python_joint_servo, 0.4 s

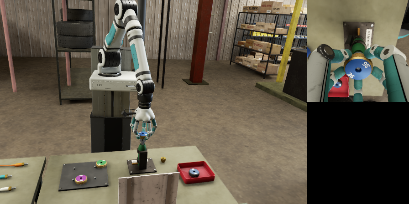R joints -26 32 118 0 30 -110, 474 201 195, 0 0 -100, -72 69 0, 51, tips 0 -32 146, 31 -10 146, 20 28 146, -20 28 146, -31 -10 146. Torso joints 892. Base. Camera 1567 128 786, -93 10 -35, 8 99 6
arm.servo_j([-0.452, 0.559, 2.056, -0.007, 0.523, -1.917])
arm.gripper.move(0.051)
arm.move_thumb(0.000, -0.032, 0.146)
arm.move_index(0.031, -0.010, 0.146)
arm.move_middle(0.020, 0.028, 0.146)
arm.move_ring(-0.020, 0.028, 0.146)
arm.move_little(-0.031, -0.010, 0.146)
torso.move(0.892)
base.move(0.000, 0.000, 0.000)

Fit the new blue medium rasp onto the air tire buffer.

arm.servo_j([-0.452, 0.583, 2.051, -0.008, 0.503, -1.917])
arm.gripper.move(0.036)
arm.move_thumb(0.000, -0.021, 0.142)
arm.move_index(0.016, -0.007, 0.140)
arm.move_middle(0.012, 0.016, 0.141)
arm.move_ring(-0.011, 0.016, 0.140)
arm.move_little(-0.017, -0.005, 0.140)
